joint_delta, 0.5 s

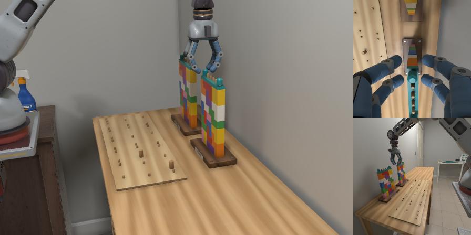R joints 8 35 76 0 69 -8, 896 -88 1107, 0 1 -100, 100 0 0, 30, tips 18 -23 147, 18 23 147, -18 22 147, -18 -22 147. Torso joints 453. Camera 498 -1220 1386, 24 91 -35, 96 -27 -4

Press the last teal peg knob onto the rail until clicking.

R521428575500497479534t500482500i500518500m500518500r500481500
